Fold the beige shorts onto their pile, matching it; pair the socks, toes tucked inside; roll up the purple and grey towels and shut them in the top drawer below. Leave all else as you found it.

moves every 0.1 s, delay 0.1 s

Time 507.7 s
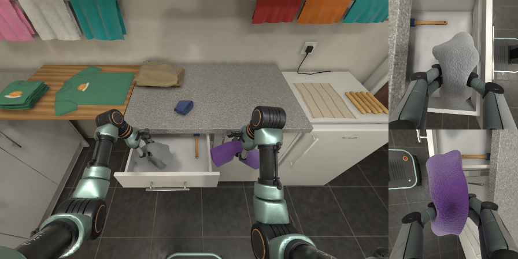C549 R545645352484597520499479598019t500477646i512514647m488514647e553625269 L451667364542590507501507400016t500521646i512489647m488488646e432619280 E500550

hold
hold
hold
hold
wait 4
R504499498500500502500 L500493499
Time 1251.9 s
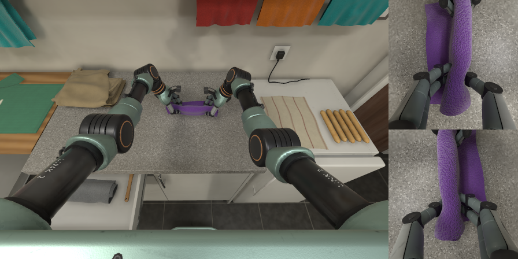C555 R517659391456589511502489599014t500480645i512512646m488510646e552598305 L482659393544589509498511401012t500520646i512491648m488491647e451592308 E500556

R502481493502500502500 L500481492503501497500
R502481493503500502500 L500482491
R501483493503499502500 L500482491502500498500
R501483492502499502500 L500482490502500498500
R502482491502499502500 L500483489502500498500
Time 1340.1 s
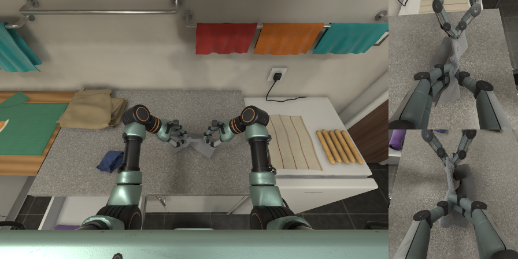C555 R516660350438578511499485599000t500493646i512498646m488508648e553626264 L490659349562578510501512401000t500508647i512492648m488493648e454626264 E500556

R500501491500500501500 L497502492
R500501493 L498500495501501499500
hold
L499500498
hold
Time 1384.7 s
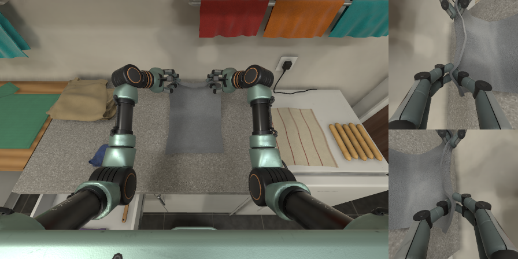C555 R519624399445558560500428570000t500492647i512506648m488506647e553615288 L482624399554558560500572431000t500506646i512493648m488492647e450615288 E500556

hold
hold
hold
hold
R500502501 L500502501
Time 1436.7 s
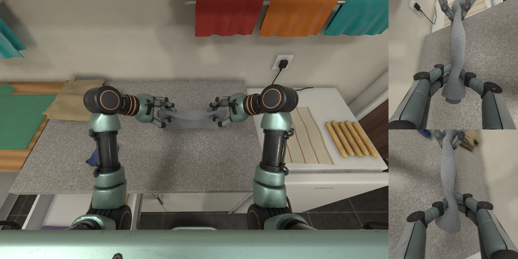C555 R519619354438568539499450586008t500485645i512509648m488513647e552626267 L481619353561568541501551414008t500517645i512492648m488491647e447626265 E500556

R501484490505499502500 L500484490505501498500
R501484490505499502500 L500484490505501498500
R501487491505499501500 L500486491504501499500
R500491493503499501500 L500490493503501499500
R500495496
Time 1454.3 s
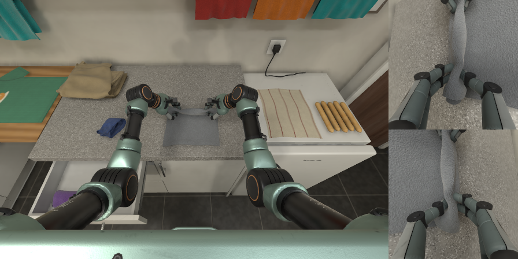C555 R519658389453579538499456590008t500485646i512507647m488512647e552615287 L481658389547579539500544410008t500517645i512493647m488491647e451616286 E500556

hold
hold
L500499499
hold
R500500501499500500500 L500499500499500500500
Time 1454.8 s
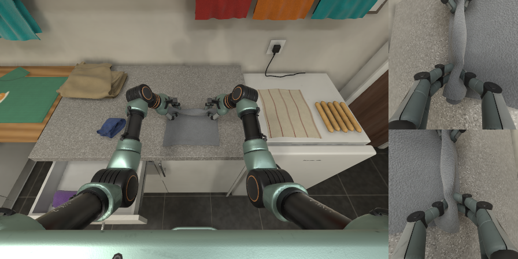C555 R519658390453579538499456590008t500485646i512507647m488512647e552615287 L481658389547579539500544410008t500517645i512493647m488491647e451616286 E500556

R500500501498500499500 L500499500498499501500
R500500502496501498500 L500500502496499502500
R500501503495501498500 L500502503494499502500
R501502505494501498500 L499502505494499502500
R501503505493501498500 L500503504493499502500
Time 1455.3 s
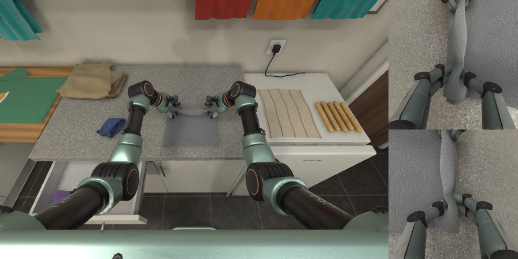C555 R519659391455583533499463593007t500485646i512507647m488512647e552612292 L481659391544583534501537407007t500517645i512494647m488492647e451612291 E500556

R501502505493501497500 L500502504493499503500
R500503504493501497500 L499502504494499503500
R500502503494501498500 L499502503495499502500
R501501501496500499500 L499501502496499501500
R501500500498500499500 L499500501497500501500
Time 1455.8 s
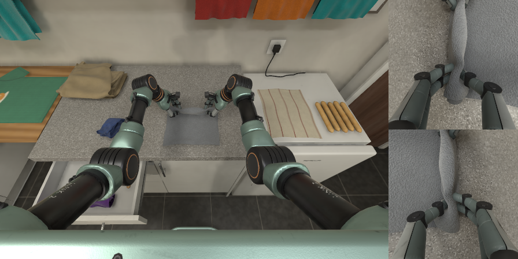C555 R519661394458588524499473596007t500485646i512506647m488512647e551605300 L481661393541588525501527404007t500517645i512494647m488492647e452605298 E500556

hold
hold
R501499498499500500500 L499499498
R501499497497500500500t500508496i500494497m500495497 L499499495497499500500t500494498i500504498m500503498
R501499497495500499500t500493499i500512500m500510500 L499498492494500500500t500507500i500487500m500488500
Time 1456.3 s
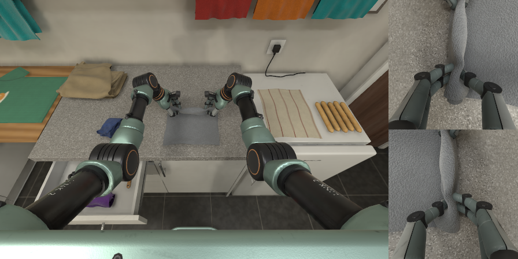C555 R519661394459588522499476597008t500484646i512507647m488512647e551603301 L481661393541588523501524403008t500517645i512494647m488491647e452604300 E500556

R500498496494500499500t500478500i500524500m500525500 L499498492494500500500t500520501i500475501m500474501
R500498496494500500500t500475500i500528500m500527500 L499498494495500500500t500523500i500472500m500473500
R500498496496500500500t500480500i500526500m500520500 L500498495496500500500t500519500i500475499m500478499
R500497496497500500500i500515499 L501498496496500500500t500509500i500485499
R499498495497500500500t500497500 L501499496497500500500t500503500
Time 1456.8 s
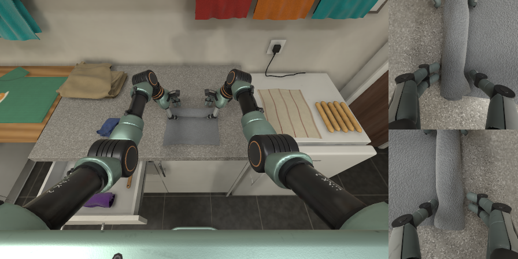C555 R519661392459590513499485599065t500458645i512539647m488540647e552599304 L480661390541590514501515401064t500542646i512460647m488460647e451602302 E500556

R499498496497500500500 L501498496497500500500m500498500
R500499496497500500500i500501500 L500498496i500499500
R500498496498500500500 L500498496498500500500
R500498495498500500500 L500499495498500500500
R500498495498500500500 L500498495498500500500
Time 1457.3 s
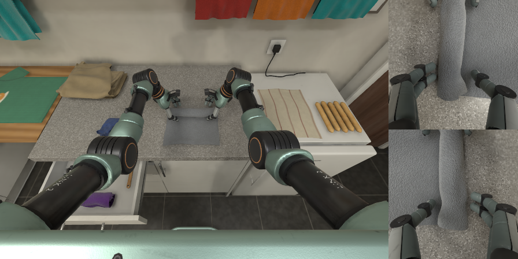C555 R519661391460591510499489599066t500458646i512541646m488541647e552598306 L481661389541591511501511401066t500542646i512459647m488459647e451601303 E500556

R500499495498500500500 L500498496498500500500
R500499495 L500498496
R500498495499500500500 L500499496499500500500
R500498495 L500499495499500500500
R500498496499500500500 L500498495498500500500
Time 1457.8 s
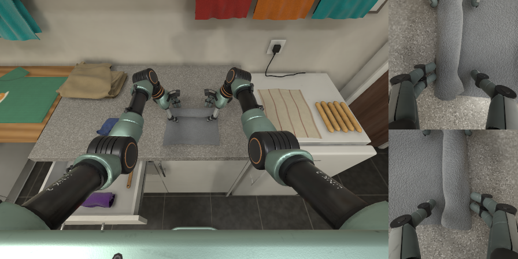C555 R519661389460591508499491600066t500458646i512541646m488541647e552598305 L481661387541591508502508400066t500542646i512459647m488459647e451601303 E500556

R500499495498500500500 L500498495
hold
R501499497 L500499497
L500499497
R500499497
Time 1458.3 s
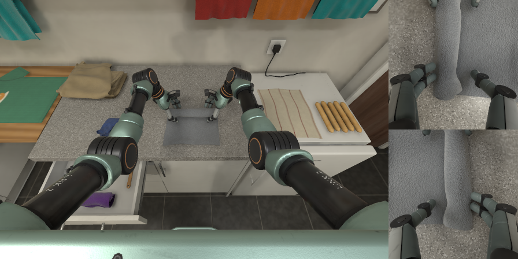C555 R519661388460591506499493600066t500458646i512541646m488541647e552598305 L481661386541591507502507400066t500542645i512459647m488459647e452601302 E500556

hold
hold
hold
R502498500 L498499500
R505499501 L496499501
R508500501501500500500 L493500502
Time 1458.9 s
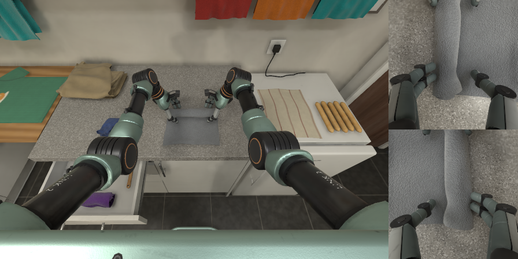C555 R520661389460591506499493600066t500458646i512541646m488541647e552598306 L480661387541591507501507400066t500542645i512459647m488459647e451601303 E500556

R509501500 L491501501501500500500
R511501499 L490501500
R510501498 L491502498
R508501498 L492501498
R505501498 L495501498
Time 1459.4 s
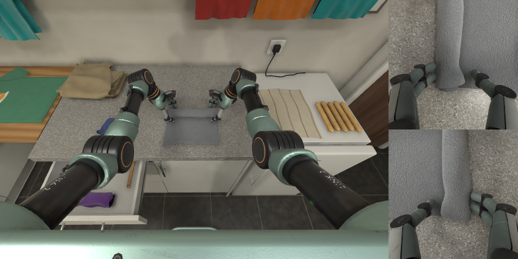C555 R525662389459591506499493600066t500458646i512541646m488541647e555598306 L475662387541591508502508400066t500542645i512459647m488459647e448601303 E500556

L497500499
R501499498
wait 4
L501499497
R501499497
L500498497
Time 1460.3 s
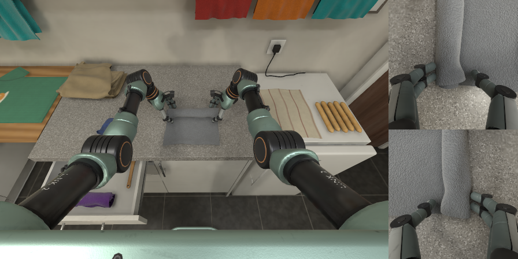C555 R525663389460591506499493600066t500458646i512541646m488541647e555598306 L475663387541591508501508400066t500542645i512459647m488459647e448601303 E500556

hold
hold
R500498500501500500500t500504500i500496500m500496500 L500499500501500500500t500496500i500504500m500504500
R500498501502500500500t500512500i500488500m500488500 L500499501502500500500t500488500i500512500m500512500
R500499501502500500500t500512500i500488500m500488500 L500499502t500488500i500512500m500512500
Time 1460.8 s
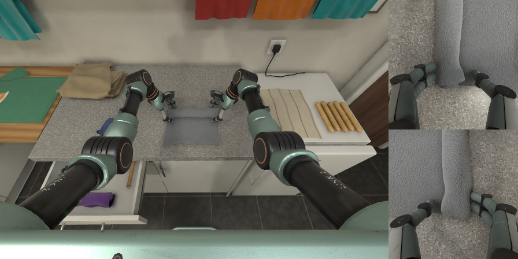C555 R525663389459591507499492600062t500460646i512539647m488539647e555598306 L475663387541591508501508400062t500540646i512461647m488461647e448601303 E500556

R500499501t500512500i500488500m500488500 L500499502t500488500i500512500m500512500
R500498502501500500500t500512500i500488500m500488500 L500498502501500500500t500488500i500512500m500512500
R500498502t500504499i500498499m500497499 L500498501t500497499i500503499m500503499
R500498501501500500500t500508498i500494499m500493499 L500499501501500500500t500492498i500506499m500506499
R500498501t500512496i500491497m500490497 L500499501t500489497i500509498m500509498
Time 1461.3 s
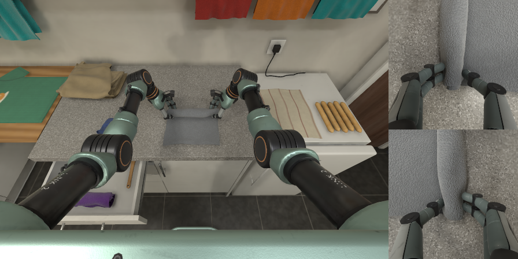C555 R525663391459591509499490599032t500476645i512524646m488524647e555597307 L475663389541591510501510401032t500525645i512476646m488475646e448600304 E500556

R500499501501500500500 L500499501501500500500t500489497i500509498
R500498502i500493499 L500498502t500492498i500507498m500508498
R501499501501500500500t500505499i500495500m500494499 L500498502501500500500t500494499i500506499m500507499
R501498501502500500500 L499498501502500500500t500496499i500504499m500505499
R500498501m500495499 L499499501t500498500i500503500m500502500
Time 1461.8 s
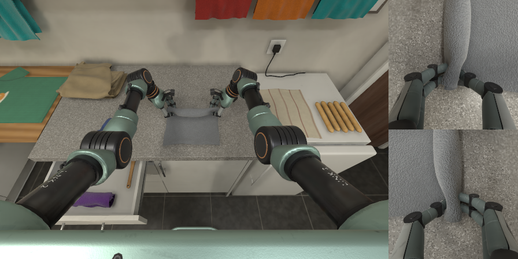C555 R525663393459591510499488599015t500485643i512516645m488518645e555596308 L475663391541591511501512401014t500515643i512484645m488484645e448598305 E500556

R500498501502500500500t500502500i500498500m500496499 L500499500501500500500t500499500i500502500
R500498501t500501501i500499500m500497500 L500498501501500500500t500500501i500501500m500500501
Rt500500501i500500501m500498500 L500499500
Lt500500501
hold
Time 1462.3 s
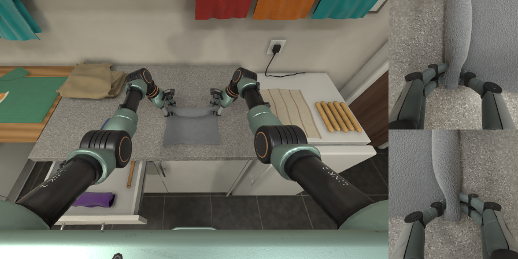C555 R525663394459591512499486599017t500483645i512517646m488518646e555595308 L475663392541591513501513401017t500517645i512483646m488483646e448598305 E500556

Rt500501500m500498500 Li500500501
hold
Rt500501500 Li500501500
hold
Rt500501500i500500499m500499500
Rt500495500i500505500m500503500 L500498497t500505500i500496500m500496500
R500498497t500486501i500513501m500512500 Lt500514501i500487501m500487501
R500498496499500500500t500481500i500518500m500517499 L500498496499500500500t500519500i500482500m500482500
R500498496498500500500t500485500i500515500m500515500 L500498496498500500500t500516500i500485500m500484500
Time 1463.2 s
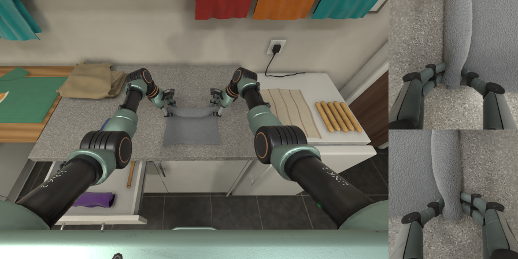C555 R525663393459591511499488599046t500467646i512531647m488530647e555595308 L474662392541591512501512401046t500532646i512470647m488470647e448598305 E500556

R500497496498500500500m500509500 L500498496498500500500t500509499
R500497496498500500500 L500498496
R500498496 L500498496499500500500i500498500
R500498496499500500500 L500498496498500500500
R500498495499500500500 L500497496
